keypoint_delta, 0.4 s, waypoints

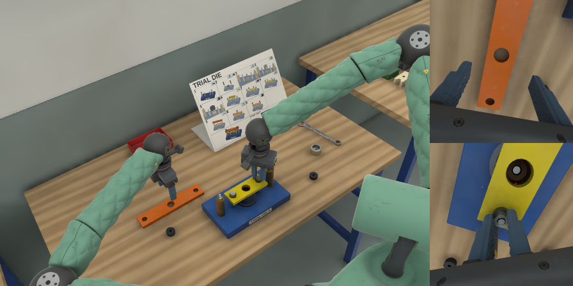R 84 1033 934, 0 100 1, -94 -1 35, 16. L -236 1050 908, 0 100 0, 57 0 -82, 74. Base. Camera 1147, -4 68 73, 100 7 0

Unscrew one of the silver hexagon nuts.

R500500501485499520517500475 L501501501500500501498500499 B500500500
